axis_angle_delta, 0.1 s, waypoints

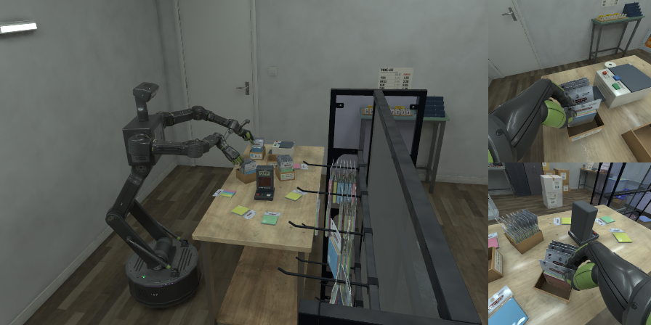R 598 59 122, 44 30 -85, 56 -83 0, 0, tips 15 40 123, 24 53 125, 6 51 125, -10 40 64, -21 39 58. L 663 417 119, 52 -8 -85, -15 -99 0, 0, tips 15 -38 124, 23 -50 125, 6 -51 125, -10 -40 63, -21 -39 56. Base. Camera 772 -2129 1091, -7 91 -40, 100 5 -4

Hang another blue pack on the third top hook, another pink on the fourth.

right position: -0.1 0.1 5.2; thumb: 0.1 1.0 -0.3; index: -0.1 -0.5 -0.2; middle: 0.0 -0.5 -0.2; ring: 0.0 0.0 -0.5; little: 0.1 0.1 -0.3
left position: 0.0 -0.2 5.4; rotation: -0.19 -0.89 0.42 0.1; thumb: 0.1 -1.0 -0.3; index: -0.1 0.6 -0.2; middle: 0.0 0.4 -0.2; ring: 0.0 0.0 -0.4; little: 0.0 0.0 -0.3
base: 0.0 0.1 0.0
